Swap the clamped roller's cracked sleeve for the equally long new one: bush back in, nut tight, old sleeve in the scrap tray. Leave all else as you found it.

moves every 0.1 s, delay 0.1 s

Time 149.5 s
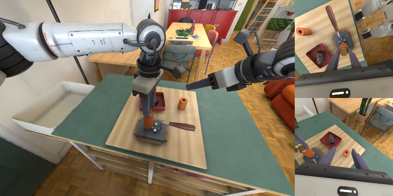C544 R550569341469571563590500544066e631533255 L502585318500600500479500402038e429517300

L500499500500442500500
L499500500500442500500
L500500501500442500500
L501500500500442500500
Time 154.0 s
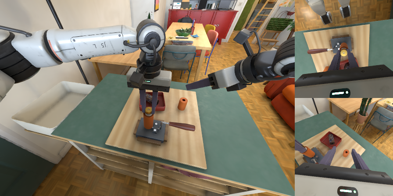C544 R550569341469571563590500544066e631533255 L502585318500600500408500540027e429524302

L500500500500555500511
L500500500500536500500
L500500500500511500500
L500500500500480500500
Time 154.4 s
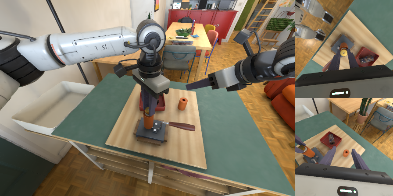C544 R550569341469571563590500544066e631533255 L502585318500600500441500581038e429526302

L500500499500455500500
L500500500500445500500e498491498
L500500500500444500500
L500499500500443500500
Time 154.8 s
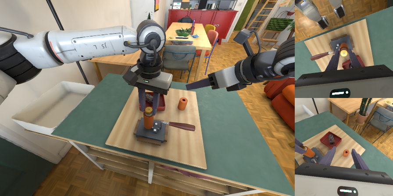C544 R550569341469571563590500544066e631533255 L502585318500600500402500519038e429523302

L500500500500443500500
L500500500500443500500
L500500500500443500500
L500500500500444500500
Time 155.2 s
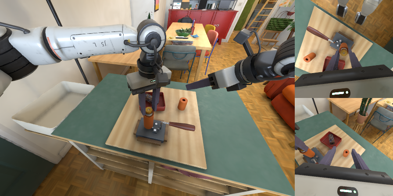C544 R550569341469571563590500544066e631533255 L502585318500600500415500447038e429521301

L500500500500444500500e501491498
L500500500500443500500
L501499500501443499500
L500500500501443500500
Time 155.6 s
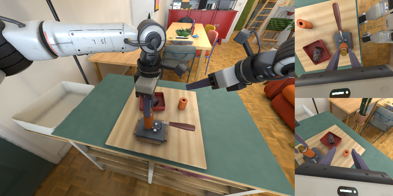C544 R550569341469571563590500544066e631533255 L502585318500600500495500400038e429517300

L500500500500444500500
L500500500500444500500e501489497
L500500500500443500500
L500500500500443500500
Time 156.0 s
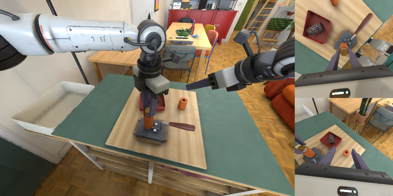C544 R550569341469571563590500544066e631533255 L502586318500600500564500423038e430515299

L500500500500443500500
L500500500500444500500
L500500500500447500479e502488495
L500500500500465500500
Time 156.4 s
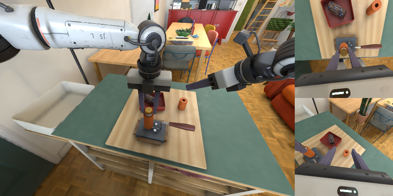C544 R550569341469571563590500544066e631533255 L502586318500600500600500498038e430511298

L500499500500486500500
L500500500500496500500
hold
hold
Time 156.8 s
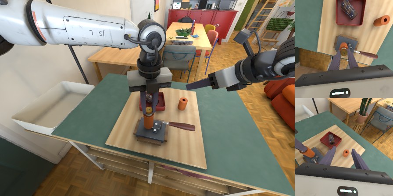C544 R550569341469571563590500544066e631533255 L502585318500600500598500521027e431508297

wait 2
L500500500500522500500
L500500500500543500500
L500500500500550500500
L500500500500551500500
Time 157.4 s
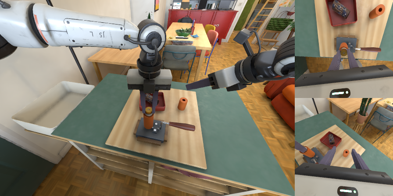C544 R550569341469571563590500544066e631533255 L502585318500600500598500480027e430511298

L500500500500551500500
L500500500500551500500
L500500500500551500500e499506502
L500500500500549500500
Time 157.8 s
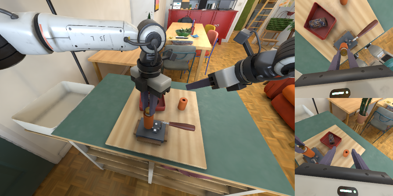C544 R550569341469571563590500544066e631533255 L502585318500600500556500417027e430515300

L500500500500537500500
L500500500500524500500
L500500500500518500500
L500500500500517500500
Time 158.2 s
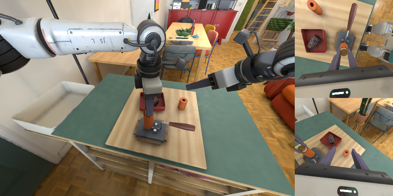C544 R550569341469571563590500544066e631533255 L502586318500600500509500400027e429517300

L500500500500516500500
L500500500500516500500
L500500500500517500500
L500500500500517500500
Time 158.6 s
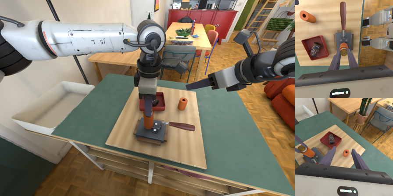C544 R550569341469571563590500544066e631533255 L502586318500600500487500401027e429518300

L500500500500517500500
L500500500500517500500
L500500500500516500500
L500500500500516500500
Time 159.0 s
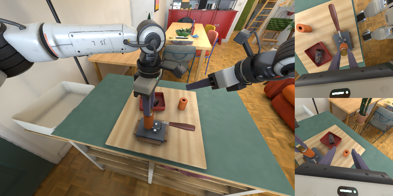C544 R550569341469571563590500544066e631533255 L502586318500600500462500407027e429519301

L500500500500514500500
L500500500500512500500
L500500500500511500500
L500500500500511500500
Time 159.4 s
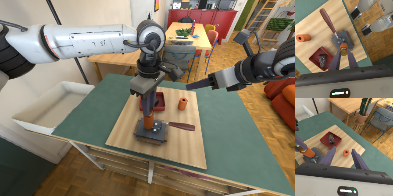C544 R550569341469571563590500544066e631533255 L502586318500600500441500419027e429520301

L500500500500511500500
L500500500500512500500
L500500500500520500500
L500500500500527500500e501500500
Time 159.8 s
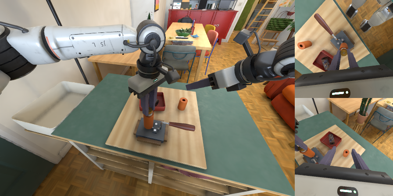C544 R550569341469571563590500544066e631533255 L502586318500600500430500429027e429521301

L500500500500523500500
L500500500500515500500
L500500500500511500500
L500500500500511500500
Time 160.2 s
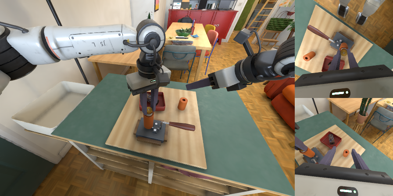C544 R550569341469571563590500544066e631533255 L502585318500600500411500455027e429521301

L500500500500499500500
hold
hold
hold
